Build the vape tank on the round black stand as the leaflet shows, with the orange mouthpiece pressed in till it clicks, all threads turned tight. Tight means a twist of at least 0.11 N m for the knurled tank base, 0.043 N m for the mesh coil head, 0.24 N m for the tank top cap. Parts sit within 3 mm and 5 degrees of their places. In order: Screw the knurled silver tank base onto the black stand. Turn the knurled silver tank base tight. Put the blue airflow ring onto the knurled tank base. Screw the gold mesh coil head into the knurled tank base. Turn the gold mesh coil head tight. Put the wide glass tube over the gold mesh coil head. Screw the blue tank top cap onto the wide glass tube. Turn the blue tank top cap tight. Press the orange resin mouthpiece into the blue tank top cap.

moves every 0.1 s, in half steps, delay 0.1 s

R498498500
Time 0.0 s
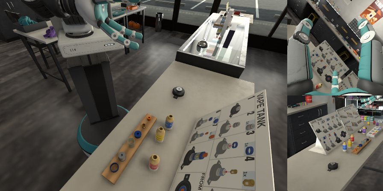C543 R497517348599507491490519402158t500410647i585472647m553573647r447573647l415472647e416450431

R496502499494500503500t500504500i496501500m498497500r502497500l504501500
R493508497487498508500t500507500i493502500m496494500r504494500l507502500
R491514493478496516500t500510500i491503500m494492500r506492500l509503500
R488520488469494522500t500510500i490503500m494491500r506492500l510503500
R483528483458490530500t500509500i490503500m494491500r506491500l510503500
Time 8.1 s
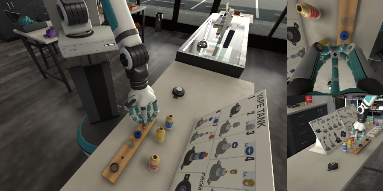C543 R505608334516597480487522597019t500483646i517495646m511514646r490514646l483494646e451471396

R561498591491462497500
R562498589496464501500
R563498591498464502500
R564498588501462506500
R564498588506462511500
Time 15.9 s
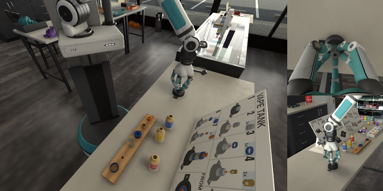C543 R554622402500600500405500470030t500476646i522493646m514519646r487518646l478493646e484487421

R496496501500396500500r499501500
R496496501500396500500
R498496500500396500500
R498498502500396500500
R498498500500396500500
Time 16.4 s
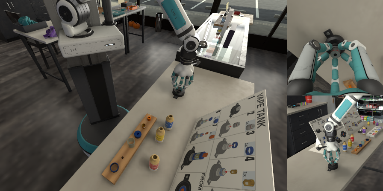C543 R554622402500600500471500404034t500475646i524492646m515520646r485520646l476492646e484487421

R496498501500396500500
R496498501500396500500
R498498500500396500500
R498496500500396500500
R498498502500396500500
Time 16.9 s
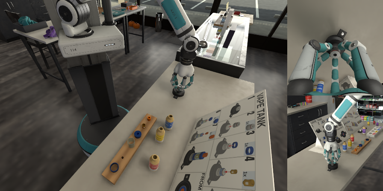C543 R554622402500600500563500423034t500475646i524492646m515520646r485520646l476492646e484487421

R496498503500396500500
R496498501500396500500
R498496500500396500500
R498498500500396500500
R498498502500396500500
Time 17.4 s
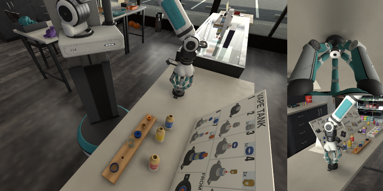C543 R554621402500600500600500510034t500475646i524492646m515520646r485520646l476492646e484487421

R498498500500396500500
R498496500500396500500
R496498501500396500500
R496498503500398500500
R498498502500404498500
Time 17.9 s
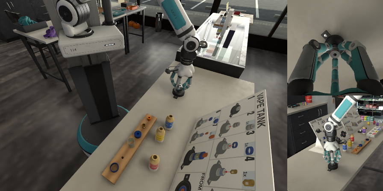C543 R554622402500600500548500588034t500475646i524492646m515520646r485520646l476492646e484487421

R498496500500418498500
R496496501498450500500
hold
hold
R498498500
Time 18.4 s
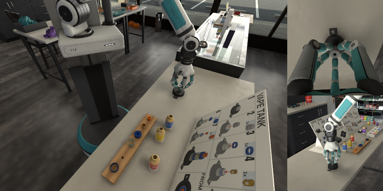C543 R554621402500600500500500600034t500475646i524492646m515520646r485520646l476492646e484487421

Rt500501500i499501500m499499500r501499500
Rt500505500i496502500m497496500r503496500l504502500
R498498500500502500500t500508500i492503500m495493500r505493500l507503500
R498498500500504500500t500505500i496501500m497496500r503496500l509503500
R498498502500506498500t500505500i495501500m497496500r503496500l504501500
R496498503500510498500t500501499i498500499m499498499r501499499l501500499
R496498501500520500500t500506497i491503495m494492495r505493495l507502495
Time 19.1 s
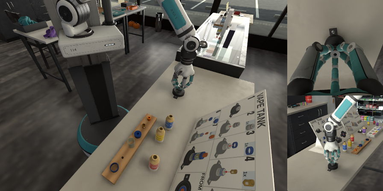C543 R555622402500600500503500600023t500481647i519494647m512516647r489515647l482494647e484487421

R496498501500546500500t500511494i485506491m489487491r509487491l515505491
R498498500500572500500t500512494i484506491m489486490r510487491l516505491
R498496502500590500500t500510495i487505493m491489492r508489493l514504493
R496496503500598500500t500511494i485505491m489487490r510487491l516505491
R496496503500602500500t500513493i483505490m488485489r511485490l518506490
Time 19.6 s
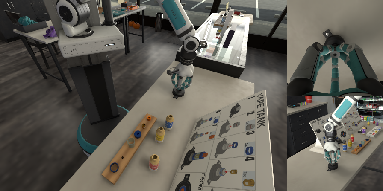C543 R554622402500600500552501586019t500482646i517495646m511514646r490514646l483494646e484487421

R496496503500604500500l518506489
R496496501500604498500
R496496503500604498500
R498496502500604500500
R498496502502604500500
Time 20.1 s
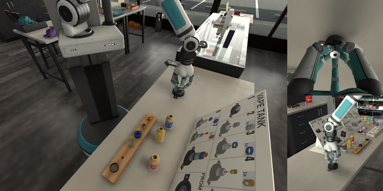C543 R554622402500600499600500506019t500482646i517495646m511514646r490514646l483494646e484487421

R496496503500604500500
R496496503500606500500
R498496502500604500500
R498496502500604498500m487486489r511485489l517506489
R496496503500604498500
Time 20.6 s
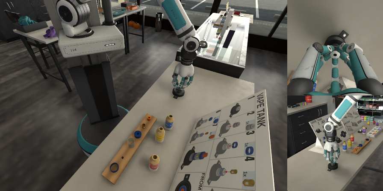C543 R554622402499600500560500420019t500483646i517495646m511514646r490514646l483494646e484487421

R498496502500604500500
R498496502500604500500
R498496502500604498500
R496496503500604498500
R498496502500604500500
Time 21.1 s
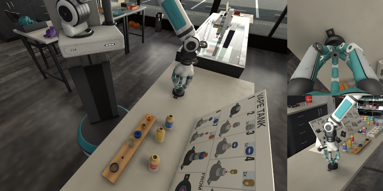C543 R554622402500600500468500405019t500483646i517495646m511514646r490514646l483494645e484487421

R498496502500604500500
R496496503500604500500
R496496503500602498500
R498496502500586498500
R498496502500566500500
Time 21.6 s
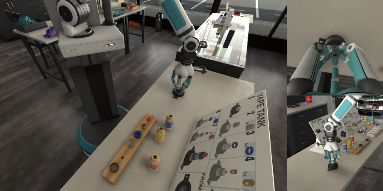C543 R554622402500600500404500473019t500483646i517495646m511514646r490514646l483494645e484487421

R498496502500536500500
R498496502500512500500i483504491m486486489l517507490
hold
hold
Rt500506497i491502496m492493495r506492496l509503496
